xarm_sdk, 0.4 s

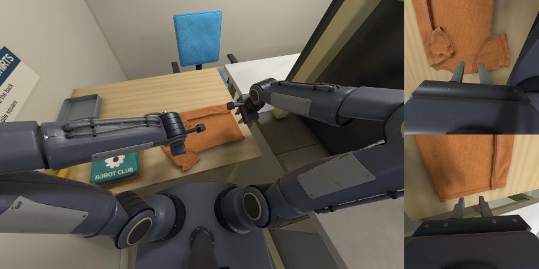R 430 -216 87, 32 6 -95, 93 16 32, 34. L 310 68 91, 32 5 -95, -93 -16 -32, 33. Base. Head -5 58. Camera 40 -6 585, 53 -5 -85, -9 -100 0
right.set_servo_cartesian([429.9, -215.7, 86.6, 161.2, -0.1, 100.0])
right.set_gripper_position(262)
left.set_servo_cartesian([309.8, 67.9, 90.6, -161.2, -0.1, -80.3])
left.set_gripper_position(258)
base.move(0.0, 0.0, 0.0)
head.move(-4.9, 58.0)

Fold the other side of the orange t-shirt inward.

right.set_servo_cartesian([378.1, -229.4, 69.1, 176.9, -0.3, 100.0])
right.set_gripper_position(285)
left.set_servo_cartesian([244.4, 56.2, 72.8, -176.8, 0.3, -80.5])
left.set_gripper_position(281)
base.move(0.0, 0.1, 0.0)
